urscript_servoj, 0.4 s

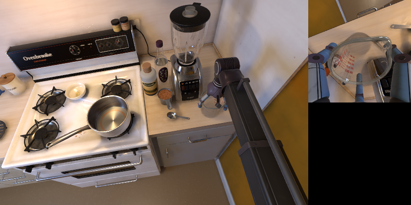R joints 7 172 177 0 -85 -48, 853 -93 1003, 8 -1 -100, 74 67 5, 118, tips 0 -68 148, 58 34 148, -57 32 148. Torso joints 768. Camera 425 186 1685, 57 1 -82, -13 -99 -11
servoj([0.1138, 0.172, 0.177, -0.0055, -1.4911, -0.8413])
rq_move(44)
set_thumb([0.000, -0.068, 0.148])
set_index([0.058, 0.034, 0.148])
set_middle([-0.057, 0.032, 0.148])
set_torso([0.768])

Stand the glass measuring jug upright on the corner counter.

servoj([0.1126, 0.173, 0.177, -0.0086, -1.4923, -0.8403])
rq_move(5)
set_thumb([0.000, -0.082, 0.146])
set_index([0.067, 0.039, 0.147])
set_middle([-0.066, 0.037, 0.147])
set_torso([0.766])
